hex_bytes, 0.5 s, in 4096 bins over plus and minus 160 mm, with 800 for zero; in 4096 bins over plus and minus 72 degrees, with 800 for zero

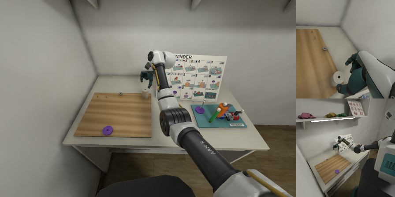R -14 469 580, -16 98 -13, -62 0 79, 41, tips 15 8 124, 15 85 125, 6 44 74, -10 41 66, -21 39 59. Base. Head -8 43. Camera 598, 0 72 69, 100 -1 0

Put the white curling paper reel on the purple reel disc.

79A7FD9F7800800800A1E8008428008007C38038008007F38008007F27FE8007F3800800800800800
